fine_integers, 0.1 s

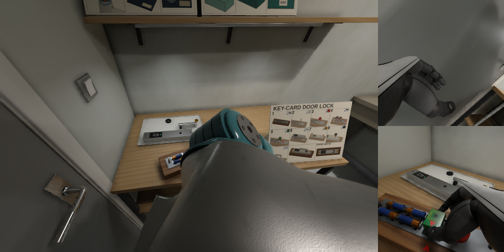R 129 -502 897, 47 39 -79, 64 -77 0, 20, tips 15 22 124, 14 70 125, 7 45 63. L 117 267 790, 34 -92 -18, -94 -35 -1, 38, tips 15 -20 124, 21 -74 125, 4 -74 125. Base. Head -76 40. Camera 81 -82 1395, 19 -74 -65, -97 -25 0
12899,-50216,89729,-26197,-9396,-8965,2050,1491,2190,12409,1432,7019,12497,684,4460,6286,11686,26674,79002,16154,-11317,13570,3836,1545,-2016,12403,2069,-7350,12525,400,-7354,12516,0,0,0,-13209,7066

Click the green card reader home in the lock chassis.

12924,-50282,89645,-25968,-9382,-9047,544,1820,5338,11403,1926,4012,11397,684,4462,6278,11693,26679,79003,16152,-11320,13570,3864,1549,-1948,12422,2066,-7368,12528,394,-7384,12524,-2,-13,-1,-13203,7066
